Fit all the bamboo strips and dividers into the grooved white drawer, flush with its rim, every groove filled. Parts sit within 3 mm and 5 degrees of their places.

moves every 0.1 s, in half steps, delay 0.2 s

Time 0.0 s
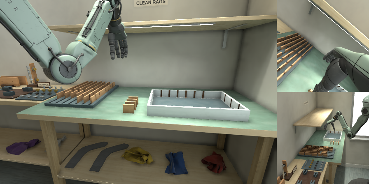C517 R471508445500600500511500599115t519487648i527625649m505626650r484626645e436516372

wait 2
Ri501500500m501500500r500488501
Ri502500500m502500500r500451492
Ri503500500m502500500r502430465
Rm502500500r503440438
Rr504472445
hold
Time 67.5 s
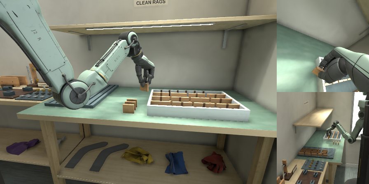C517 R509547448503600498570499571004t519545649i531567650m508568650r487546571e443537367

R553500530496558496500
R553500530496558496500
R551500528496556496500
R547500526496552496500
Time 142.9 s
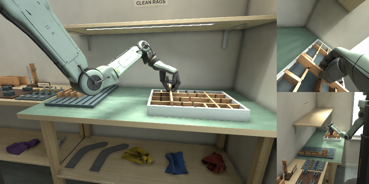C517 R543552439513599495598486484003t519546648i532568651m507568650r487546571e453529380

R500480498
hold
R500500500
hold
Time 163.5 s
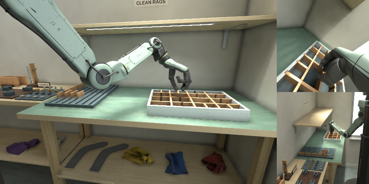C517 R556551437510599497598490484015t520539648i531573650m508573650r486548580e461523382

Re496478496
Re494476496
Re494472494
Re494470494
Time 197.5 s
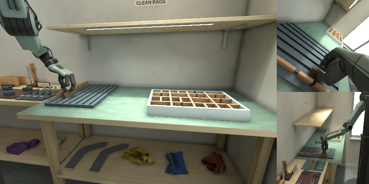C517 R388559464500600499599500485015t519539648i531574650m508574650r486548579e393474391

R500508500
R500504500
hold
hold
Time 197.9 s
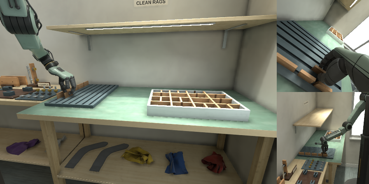C517 R388563464500600499599500485015t519539648i531574650m508574650r486548579e392473393

hold
Rt500502500i500498500m500496500
Rt500504500i500496500m500495500
Rm500495500
Rt500503500i500496500m500495500
Rt500503500i500496500m500495500
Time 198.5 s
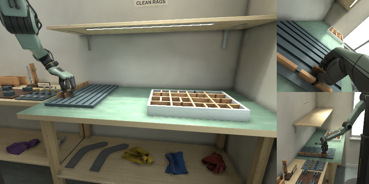C517 R388563464500600499599500485011t519541648i531572650m508571650r486548579e392472393

Rt500499500i500496500m500500499
Rm500501499
Rt501506498i499499499m500496498
Rt501513496i499497498m499493498r500500497
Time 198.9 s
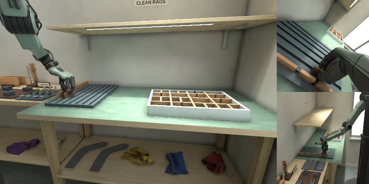C517 R388563464500600499599500485006t519542649i531568650m508568651r486548579e392472393

Rt502517495i499495498m499491497r500500496
Ri499494498
Rt502514496r500500497
Rr500500497
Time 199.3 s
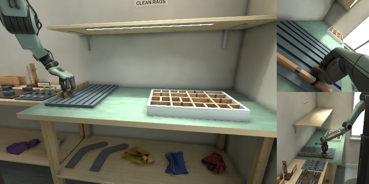C517 R388563464500600499599500485004t519544648i531567649m508567650r486549577e392472393

Rr500500497
Rr500501497
Rr500497499
Rr500497499
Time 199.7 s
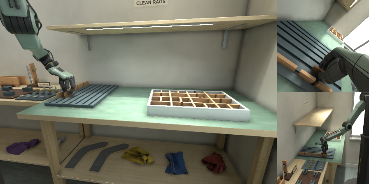C517 R388563464500600499599500485004t519544648i531568650m508567650r486549573e392472393

Rr500497499
hold
hold
hold
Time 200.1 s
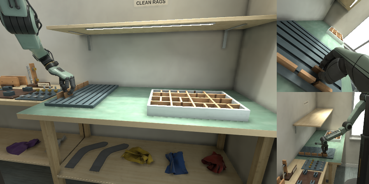C517 R388563464500600499599500485004t519544648i531568650m508567650r486546571e392472393

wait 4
R500496500
R500490500
R500482500
R500474500
R500466500
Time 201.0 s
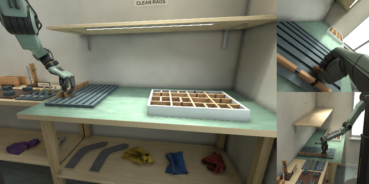C517 R388561464500600499599499485004t519544648i531568650m508567650r486546571e392473393

R500464498
R500466498
R504466500
R520470499
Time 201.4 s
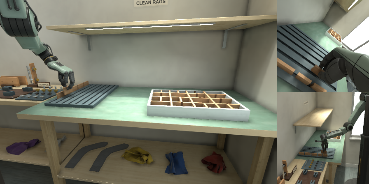C517 R388554464500600499599500485004t520544648i531568650m508567650r486546571e394475390

R544474494
R574484489
R599494486
R611498486498500498500
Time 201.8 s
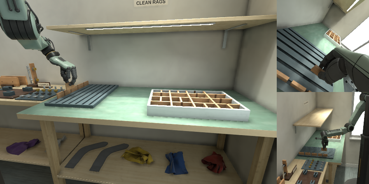C517 R395547463500600499599500485004t520544648i531568650m508567650r486546571e397478386

R615500486
R615502484498502498500
R617500484498502498500
R619500485498500498500
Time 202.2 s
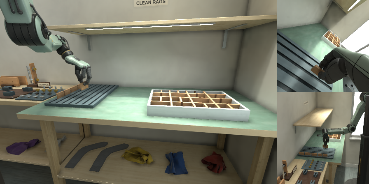C517 R420547459500600498599500485004t520544648i531568650m508567650r486546571e408484378

R617500484498500498500
R617500484498500496500
R617500484
R617500486
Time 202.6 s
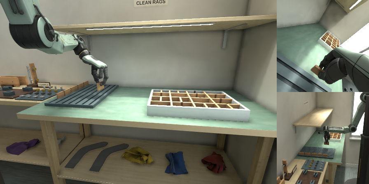C517 R446547456500600496599499485004t520544648i531568650m508567650r486546571e417486373

R617500486498502498500
R617502484
R617502486498500496500
R617500486498500496500
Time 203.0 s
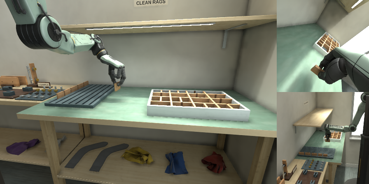C517 R472547452501600495599498484004t520544648i531568650m508567650r486546571e424487371

R617498486
R617498486498500496500
R617500486
R611500488
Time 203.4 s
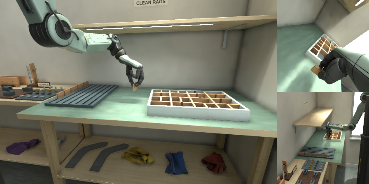C517 R498547448502600493599497484004t520544648i531568650m508567650r486546571e432485373

R601500488500502498500
R584502489
R570504493498500498500
R550508496
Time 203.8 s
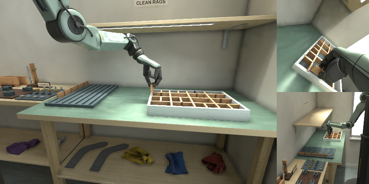C517 R522547445502600492599496483004t520544648i531568650m508567650r486546571e442482378

R532510499
R514508501
hold
hold
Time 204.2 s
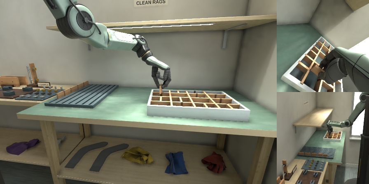C517 R532549444503600491599496483004t520544648i531568650m508567650r486546571e449478381

R502502500500494504500
R504506500500490510500
R504506498500492508500
R502506498
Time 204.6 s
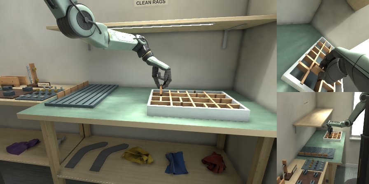C517 R532550444501600491599498486004t520544648i531568650m508567650r486546571e449478381

R498508500
R498506502
R500504502
R500504502
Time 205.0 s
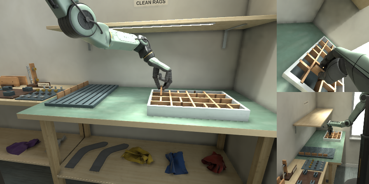C517 R532551444499600491599500489004t520544648i531568650m508567650r486546571e451478381

R500504500504500500500
R500504498510500498500
R498506494510500498500
R498506494508500498500
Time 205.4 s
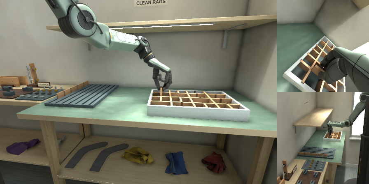C517 R532552444499600493599500489004t520544648i531568650m508567650r486546571e450478381

hold
R500504500502500500500
hold
hold
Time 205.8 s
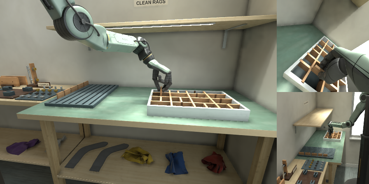C517 R532553443500600498599500489004t520544648i531568650m508567650r486546571e449480377

R500508498502500500500
R500520498
R500526498
R500526500
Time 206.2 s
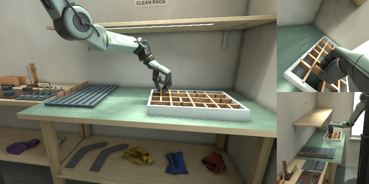C517 R532555443500600499599500489004t520544648i531568650m508567650r486546571e449480377

R500524500
R500522500
R500518498
R500514500
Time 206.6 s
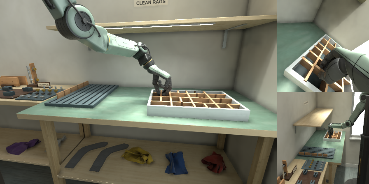C517 R532560443500600499599500489004t520544648i531568650m508567650r486546571e450479378

hold
hold
hold
Rt501510497i499495498m500494497
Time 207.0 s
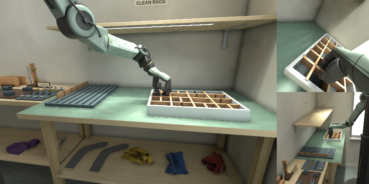C517 R532563443500600499599500489004t520544648i531568650m508567650r486546571e450479379

R500498500t500503499i500498499m500498499
Rt500499500i500501500m500501500
hold
Ri500501500m500501500
R500498500t500499500i500501500m500501500
R500494500t500497500i500503500m500503500
R500488500t500496500i500503500m500503500
R500468498t500498500m500504500r500500502
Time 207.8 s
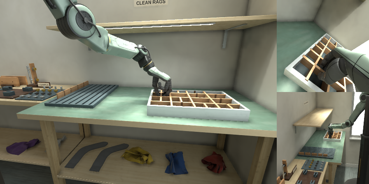C517 R532562443500600499599500489008t520542649i531570650m508569650r486546571e450479379

R494450500r500501505
R470450503i500501500r500502507
R442462506
R410480509r500502504
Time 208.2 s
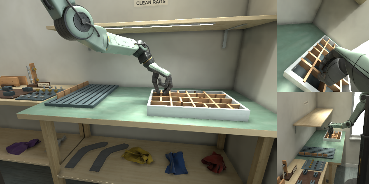C517 R532556443500600499599500489014t520539649i531572650m508573650r486546573e448480377

R385494512
R373500511
R371502511500502502500r500500501
R373502511
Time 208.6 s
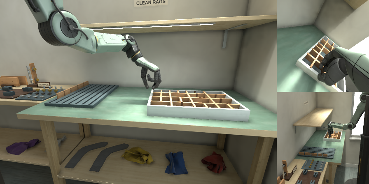C517 R513550445500600499599500489015t520539649i531573650m508573650r486548579e438485371

R375502513
R373502513
R371504511
R373502513500500500500
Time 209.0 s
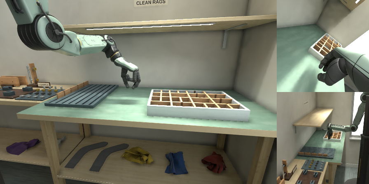C517 R485550448500600500599500488015t520539649i531573650m508573650r486548580e427488366

R373502513
R371502513500502502500
R373502511
R373502511
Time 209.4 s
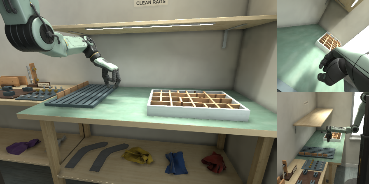C517 R457550451502600500599498488015t520539649i531573650m508573650r486548580e420489364

R373502513
R373500515
R371500513
R373500511
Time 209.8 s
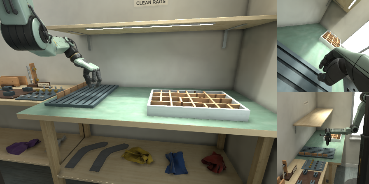C517 R429550453501600500599499487015t520539649i531573650m508573650r486548580e413487369

R373500513500502502500
R377500513
R385502512
R402506510
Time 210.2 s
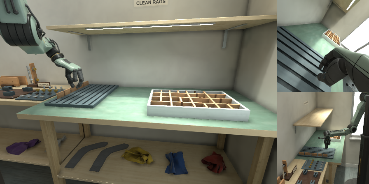C517 R401550456502600500599499486015t520539649i531573650m508573650r486548580e403483377

R424512507
R456522504
R484528501
R496520500
